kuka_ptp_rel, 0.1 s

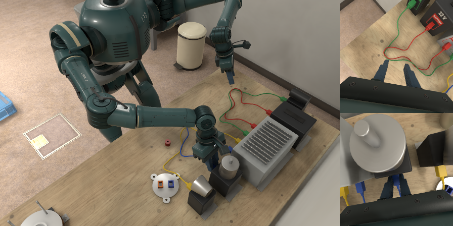R joints 88 17 -96 68 -106 71 -125, 626 -78 832, 35 0 -94, 0 -100 -1, 17. L joints 109 60 -109 127 -106 86 -78, 425 273 895, 31 21 -93, 58 -82 1, 42. Torso joints 300. Base. Camera 850 -531 1653, -46 47 -75, 70 72 2

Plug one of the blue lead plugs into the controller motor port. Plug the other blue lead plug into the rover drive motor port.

R: PTP_REL {A1 -0.01, A2 -0.04, A3 -0.01, A4 -0.09, A5 0.03, A6 0.06, A7 0.01}
R: GRIP(33.8)
